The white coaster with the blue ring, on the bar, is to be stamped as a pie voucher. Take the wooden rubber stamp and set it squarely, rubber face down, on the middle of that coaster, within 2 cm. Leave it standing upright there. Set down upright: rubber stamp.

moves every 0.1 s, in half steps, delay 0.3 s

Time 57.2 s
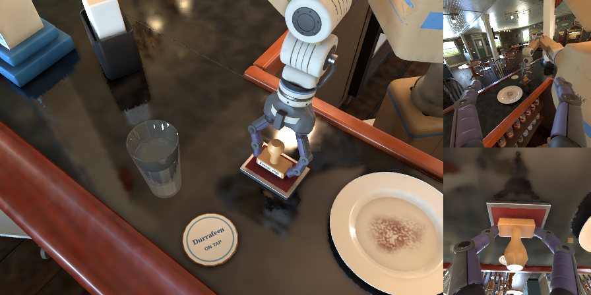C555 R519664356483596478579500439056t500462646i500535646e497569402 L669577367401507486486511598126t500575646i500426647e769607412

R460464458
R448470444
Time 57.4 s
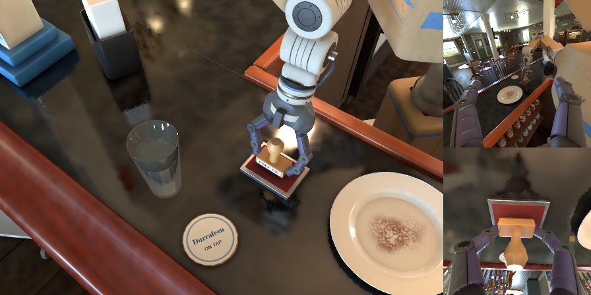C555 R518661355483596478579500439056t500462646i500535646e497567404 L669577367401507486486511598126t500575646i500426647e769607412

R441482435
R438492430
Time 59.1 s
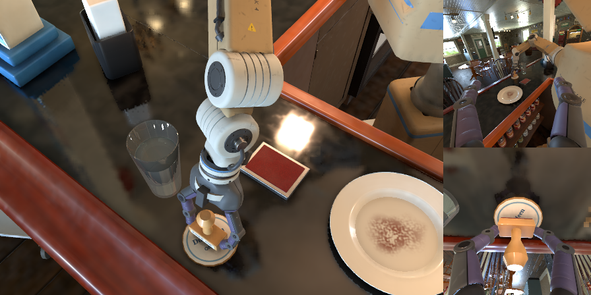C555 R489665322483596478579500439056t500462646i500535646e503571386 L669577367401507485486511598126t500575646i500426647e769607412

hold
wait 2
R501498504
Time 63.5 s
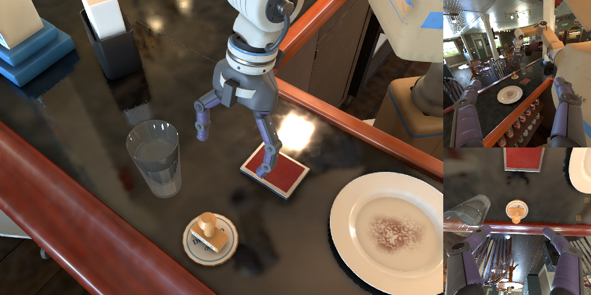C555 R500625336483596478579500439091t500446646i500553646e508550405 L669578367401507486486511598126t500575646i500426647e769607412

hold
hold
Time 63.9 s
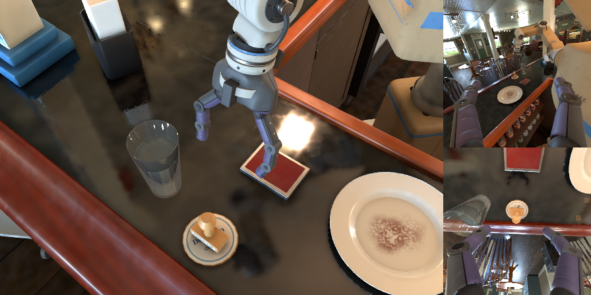C555 R500625335483596478579500439091t500446646i500553646e508550405 L669577367401507486486511598126t500575646i500426647e769607412

hold
hold
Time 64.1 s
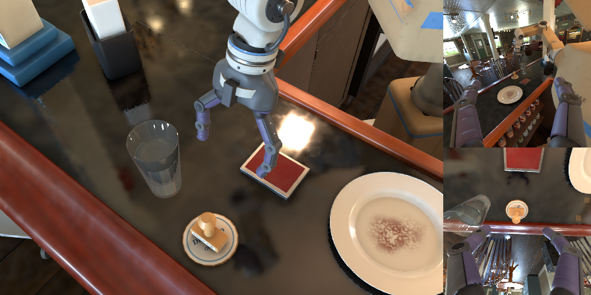C555 R500625335483596478579500439091t500446646i500553646e508550405 L669577367401507486486511598126t500575646i500426647e769607412

done
